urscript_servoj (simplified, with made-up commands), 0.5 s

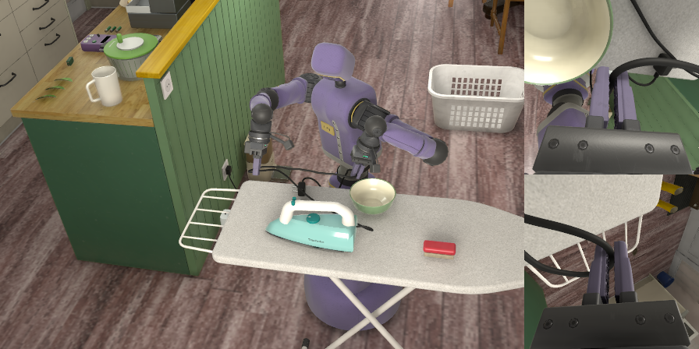R joints 113 -3 -74 50 -101 84 -73, 500 79 1043, 43 25 -87, 69 54 49, 5. L joints 141 96 -95 129 -69 103 91, 264 273 1006, 27 -19 -95, 74 -59 32, 5. Torso joints 272. Camera 1345 1321 2194, -45 -65 -61, -77 63 -9
right: servoj([1.9653, -0.0588, -1.2855, 0.8736, -1.7620, 1.4650, -1.2707])
right: rq_move(236)
left: servoj([2.4667, 1.6710, -1.6580, 2.2539, -1.1981, 1.7908, 1.5912])
left: rq_move(236)
set_torso([0.272])

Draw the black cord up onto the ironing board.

right: servoj([1.8564, -0.0584, -1.3868, 0.8820, -1.8129, 1.4539, -1.2941])
right: rq_move(238)
left: servoj([2.5192, 1.7792, -1.7263, 2.0707, -1.4416, 1.8920, 1.7354])
left: rq_move(238)
